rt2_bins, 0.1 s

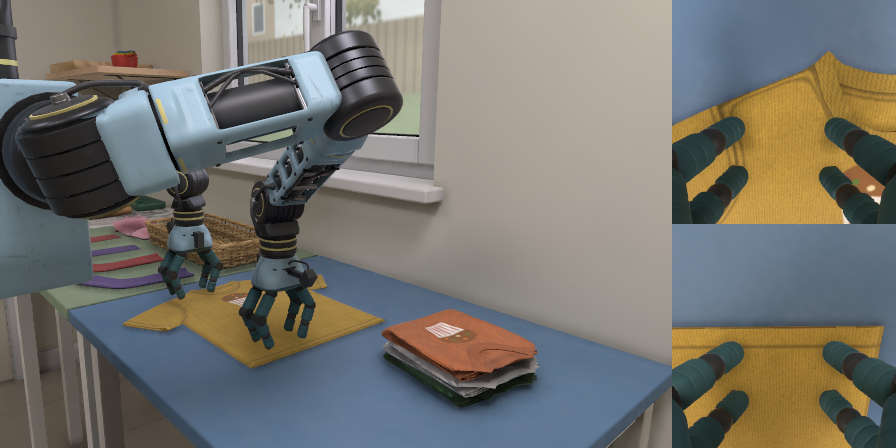R 405 -98 32, 0 0 -100, -100 5 0, 49, tips 19 -33 131, 19 32 131, -19 32 131, -19 -33 131. L 419 209 32, -1 0 -100, 100 -5 0, 50, tips 19 33 131, 19 -33 131, -19 -33 131, -19 33 131. Base. Camera -115 -761 392, 69 70 -21, 72 -70 1

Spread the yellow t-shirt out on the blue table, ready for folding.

0 128 129 126 128 128 128 142 128 128 128 128 128 128 128 128 128 128 128 128 128 128 126 128 128 128 140 128 128 128 128 128 128 128 128 128 128 128 128 128 128 128
